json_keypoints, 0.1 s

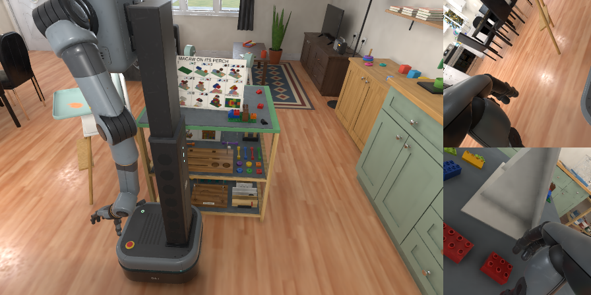R 66 -552 859, 1 0 -100, -95 31 -1, 59, tips 17 9 124, 27 84 125, 6 84 125, -13 40 66. L 111 261 616, 20 14 -97, -85 52 -9, 96, tips 17 13 122, 29 -106 123, 6 -107 125, -18 -107 121. Base. Camera -375 911 1520, 3 -81 -59, -100 -5 2
{"right": {"points": [65.3, -552.5, 979.0, 104.0, -564.5, 859.3, 28.6, -539.7, 858.8], "thumb": [16.8, 8.6, 123.6], "index": [27.0, 84.4, 124.8], "middle": [5.6, 84.5, 124.7], "ring": [-13.1, 40.2, 66.2]}, "left": {"points": [88.1, 243.5, 732.7, 62.3, 290.9, 610.9, 160.6, 230.3, 621.7], "thumb": [16.9, 12.7, 121.9], "index": [29.1, -106.0, 123.5], "middle": [5.6, -107.0, 124.6], "ring": [-18.0, -107.0, 121.0]}, "base": [0.0, 0.0, 0.000]}

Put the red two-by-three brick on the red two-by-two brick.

{"right": {"points": [58.8, -557.2, 977.9, 95.4, -568.9, 858.1, 24.1, -544.7, 857.6], "thumb": [16.8, 11.6, 123.6], "index": [27.0, 81.4, 124.8], "middle": [5.6, 81.5, 124.7], "ring": [-13.4, 40.1, 65.8]}, "left": {"points": [87.9, 243.5, 732.6, 62.1, 291.0, 610.7, 160.4, 230.4, 621.6], "middle": [5.6, -106.9, 124.6]}}
